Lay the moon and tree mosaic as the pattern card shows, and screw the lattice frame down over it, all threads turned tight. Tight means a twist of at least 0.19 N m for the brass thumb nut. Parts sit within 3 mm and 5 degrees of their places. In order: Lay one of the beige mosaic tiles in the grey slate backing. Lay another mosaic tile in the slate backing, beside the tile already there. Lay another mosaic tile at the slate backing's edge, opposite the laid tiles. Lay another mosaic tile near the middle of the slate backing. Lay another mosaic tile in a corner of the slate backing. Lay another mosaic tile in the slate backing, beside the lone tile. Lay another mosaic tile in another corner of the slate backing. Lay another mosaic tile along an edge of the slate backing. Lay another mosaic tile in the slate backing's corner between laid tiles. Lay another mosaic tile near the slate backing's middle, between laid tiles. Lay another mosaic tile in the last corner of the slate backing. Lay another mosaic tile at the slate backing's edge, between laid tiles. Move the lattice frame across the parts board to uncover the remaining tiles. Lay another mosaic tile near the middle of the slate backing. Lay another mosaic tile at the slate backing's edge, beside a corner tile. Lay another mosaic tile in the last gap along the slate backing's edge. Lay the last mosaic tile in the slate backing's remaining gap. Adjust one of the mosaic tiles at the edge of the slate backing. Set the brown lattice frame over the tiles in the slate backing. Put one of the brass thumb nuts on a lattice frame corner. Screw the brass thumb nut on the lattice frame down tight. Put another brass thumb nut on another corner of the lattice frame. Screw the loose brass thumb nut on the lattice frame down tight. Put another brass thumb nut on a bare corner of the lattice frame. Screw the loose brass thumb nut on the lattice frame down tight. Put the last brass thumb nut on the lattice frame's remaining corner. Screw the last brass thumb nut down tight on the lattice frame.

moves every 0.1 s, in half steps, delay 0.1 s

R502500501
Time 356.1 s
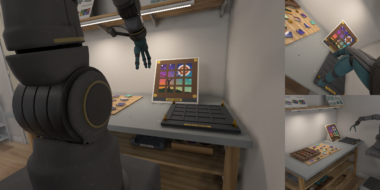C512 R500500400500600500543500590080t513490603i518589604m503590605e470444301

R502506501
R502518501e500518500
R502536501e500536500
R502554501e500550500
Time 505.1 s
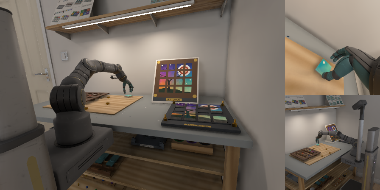C512 R470551536500600499566501575050t513508604i518570605m503570605e427499442

hold
hold
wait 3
R503500497
hold
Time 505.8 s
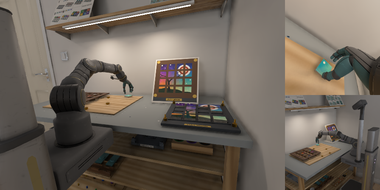C512 R470552536500600500566500575050t513508604i518570605m503570605e427499442

R502498499
hold
hold
hold
R501514496t500496500i500505500m500505500
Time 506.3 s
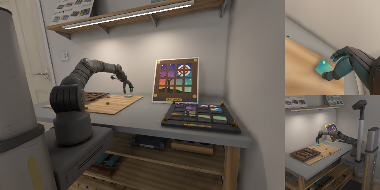C512 R470552536500600500566500575050t513508604i518570605m503570605e427499442

R500526494500498500500
R500538494
R499536496
R501526498
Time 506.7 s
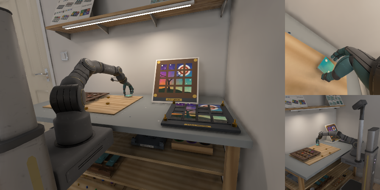C512 R470557535500600500565500576058t513504604i518575606m503575605e426499442

hold
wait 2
Rt500503500i500498500m500497500
Rt500506500i500496500m500495500
Ri500496500m500495500
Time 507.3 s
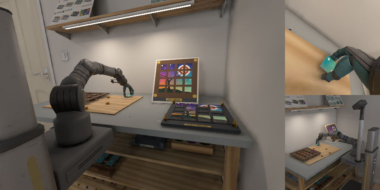C512 R470559536500600500565500576056t513505604i518574605m503573605e426500442

Rt500505500i500496500m500495500
Rt500504500i500496500m500495500
Rt500504500i500495500m500495500
Rt500499500i500495500m500501500
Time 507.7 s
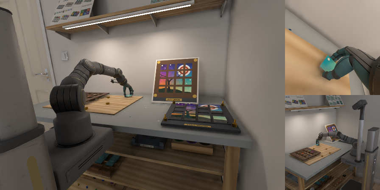C512 R470559536500600500565500576045t513510605i518568606m503568606e426500442

Rt500502500i500499500m500499500
Rt500507499i500497499m500498499
Rt500513499i500495499m500495499
R502496499t501513498i500493499
R502476499t501513498i500492499m500494499
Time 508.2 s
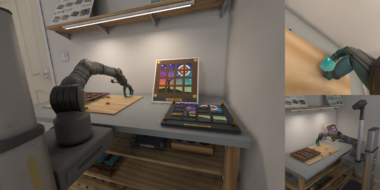C512 R470559536500600500565500576044t513511604i518567605m503568605e426500442

R503452495
R517428474500506500500
R537422446500512500500
R562440409500520500500e477428454
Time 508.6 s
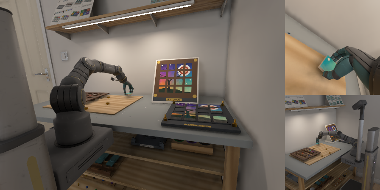C512 R471551533500600500566500575043t513511604i518567605m503567605e425494439

R577468382500526500500
R586490364498530499500
R590498358498532499500
R590500358498532499500
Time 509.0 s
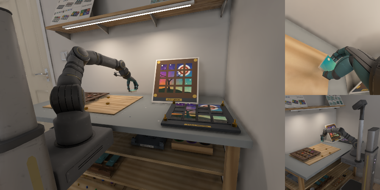C512 R484545513500600500577500564043t513511604i518567605m503567605e422481430

R592500359498532499500
R594500359498534499500
R596500360498534499500
R597500362500536500500
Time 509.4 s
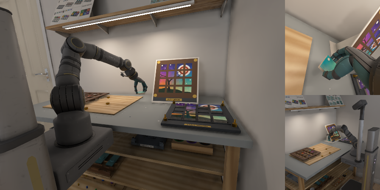C512 R500545488500600500588500547043t513511604i518567605m503567605e423474422

R600498365500536500500
R605498371498536499500
R608498374498536499500
R611500379498536499500e549508509
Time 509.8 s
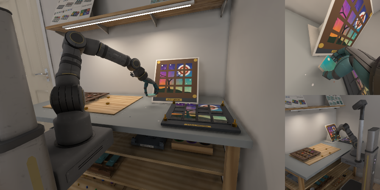C512 R517545465500600500596500527043t513511604i518567605m503567605e429471419

R617500380500538500500e558514514
R620500385500536500500e570520519
R623498388500536500500e581526515
R624498392498534499500
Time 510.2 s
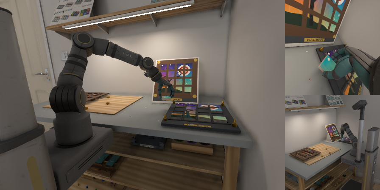C512 R540545441499600500600501502043t513511604i518567605m503567605e441474421

R626500395498534499500
R627500397499534498500
R629502398501532498500
R631506398501532498500
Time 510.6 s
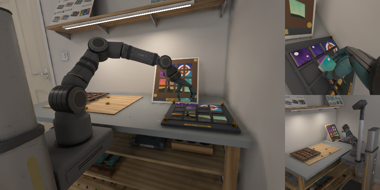C512 R559545424499600500599501484043t513511604i518567605m503567605e459482421

R628514402501530498500
R608528415501526498500
R582534435501520498500
R547528463
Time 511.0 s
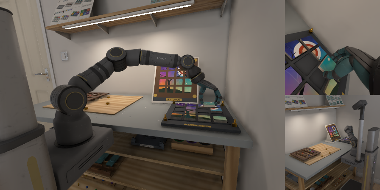C512 R580548407499600500594501467043t513511604i518567605m503567605e478496414

hold
hold
hold
hold
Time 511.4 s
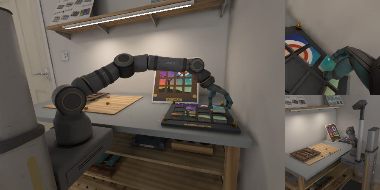C512 R584551404500600500593500464043t513511604i518567605m503567605e481498412

Rt499513498m501495499
hold
R497498503
hold
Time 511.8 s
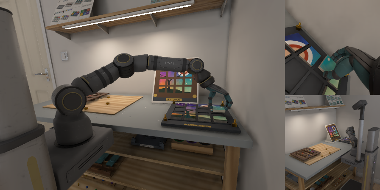C512 R584551404500600500593500464043t512511604i518567605m504567605e481498413

hold
Rt501513499
hold
hold
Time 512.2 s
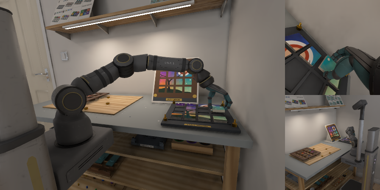C512 R584550404500600500593500464043t512511604i518567605m504567605e480498413

R500516500500502500500
R502532499500504500500
R502538499
R500530500t502513498
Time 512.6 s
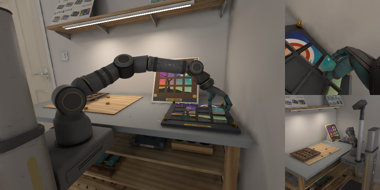C512 R584555404500600500593500463043t512511604i518567605m504567605e481500413

R498518499
hold
hold
hold
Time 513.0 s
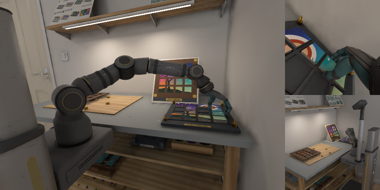C512 R584557404500600500593500462043t513511604i518567605m504567605e481500414

Rt501507500i499496500m500497500
Rt499500500i500499500m500499500
Rt500499500i500501500m500501500
Rt500499500i500502500m500502500
Rt500498500i500502500m500503500
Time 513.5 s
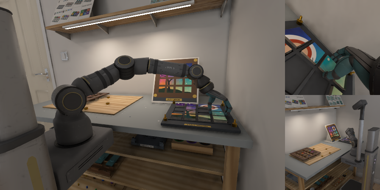C512 R584557404500600500593500462046t513509604i518569605m504568605e481500414

Rt500499500
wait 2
R502498501m500502500
R502496501
R500482500
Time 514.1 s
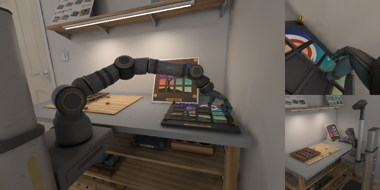C512 R584557404500600500593500462049t513509605i518570605m504571605e481500413

R499460502m500499500
R487442511500496500500
R462436527500486500500
R429446549500476500500e428428530
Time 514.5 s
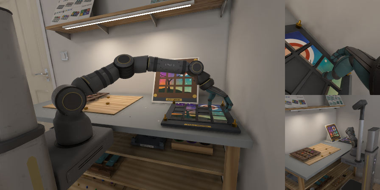C512 R583550405500600500593500463049t513508604i518570605m504570605e478496414

R398468572500464500500
R376488585499458502500
R365498592499454502500
R363502594499452502500
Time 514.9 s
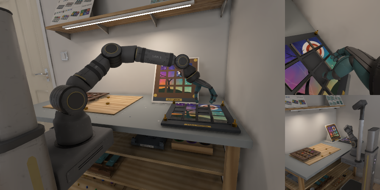C512 R566545417501600500599499484049t513508604i518570605m504570605e460480418

R365502594499452502500
R365502594499452502500
R365500594499452502500
R365500594499452502500
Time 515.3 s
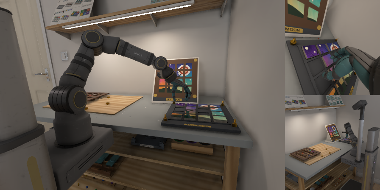C512 R542545434501600500599499513049t513508604i518570605m504570605e443469412

R365500592499452502500
R365500592499454502500e444474456
R365500592499454502500
R365500594499452502500
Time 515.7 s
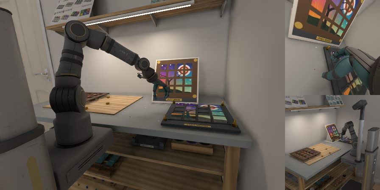C512 R519545451501600500591499541049t513508604i518570605m504570605e432464404

R365498594499452502500
R367498593499452502500
R365498592499454502500
R365500592499452502500
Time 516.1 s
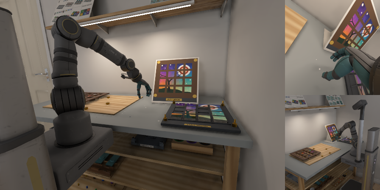C512 R495545467500600499576500565049t513508604i518570605m504570605e428462399

R365500592502452501500
R367498593502452501500
R367498593502454501500
R367498593499454502500
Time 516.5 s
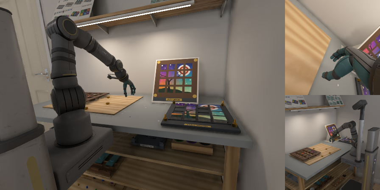C512 R469545486501600500551500586049t513508604i518570605m504570605e425462400

R367500593499454502500
R367500593501452502500
R368500591501452502500e476524551
R367500593501452502500
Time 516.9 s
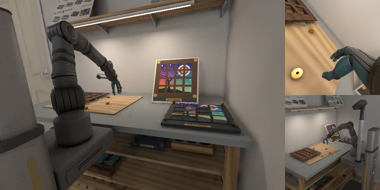C512 R445545502500600499525501597049t513508604i518570605m504570605e421466408

R365500592501452502500
R367500593502454501500
R369500593502454501500
R369500593502454501500
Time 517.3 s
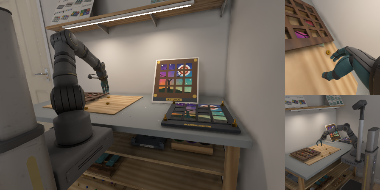C512 R424545517501600499500501600049t513508604i518570605m504570605e417473419

R367500595501452502500
R380500586501456502500
R403500569501464502500
R438500547501476502500
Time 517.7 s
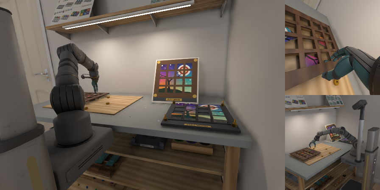C512 R400545534501600499470501595049t513508604i518570605m504570605e415487433

R469498525
hold
hold
hold
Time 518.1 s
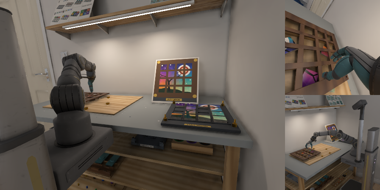C512 R396545537500600499465501594049t513508604i518570605m504570605e415492436

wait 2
R504498499
hold
R505498497
hold
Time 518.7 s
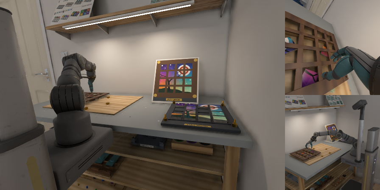C512 R396545537500600500465500594049t513508604i518570605m504570605e415492436

hold
hold
R502500501 B500501500
B500509500
B500524500
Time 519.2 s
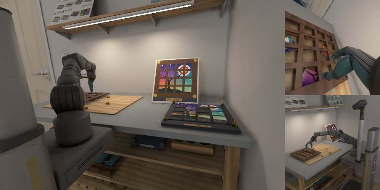C512 R396545537500600500465500594049t513508604i518570605m504570605e414491436

B499538500
B499544500
B499539500
B500524500
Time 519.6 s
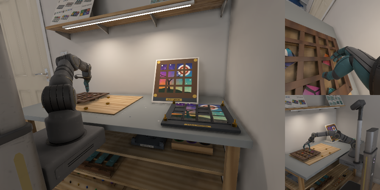C512 R381545543500600500465500594049t513508604i518570605m504570605e399492442

hold
hold
hold
R498500499
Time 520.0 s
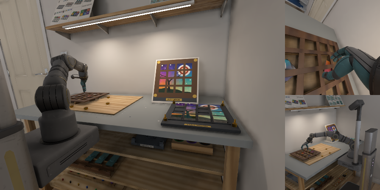C512 R379545544500600500465500594049t513508604i518570605m504570605e397491443

hold
hold
R495512495
R491526494500498500500
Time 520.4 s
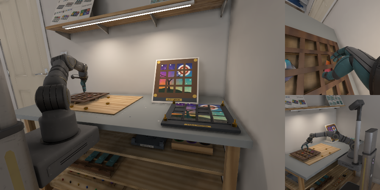C512 R378545544500600500465500594049t513508604i518570605m504570605e397491443

R491538494
R497540497
R501540498
R501536498
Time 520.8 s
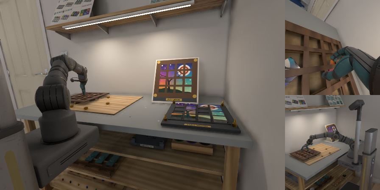C512 R377553543500600500464500593049t513508604i518570605m504570605e396492443

R502524499
hold
hold
hold
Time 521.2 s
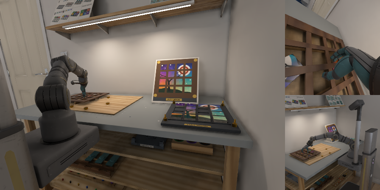C512 R377556543500600500464500593049t513508604i518570605m504570605e396493443

Rt500503500i500497500m500497500
Rt500505500i500495500m500495500
Ri500495500
Rt500505500i500495500m500495500
Rt500504500i500495500m500495500
Rt499504500i500495500m499495500
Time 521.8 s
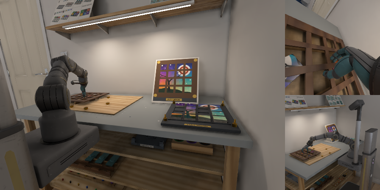C512 R377556543500600500464500593037t513514605i518564605m504564605e396493443

Rt499504500i500501500m499500500
Rt500504500i500502500
Rt501500500i500499500m500499500
Rt501510498i500491499m500494499
Rt502519495i499486497m500491498
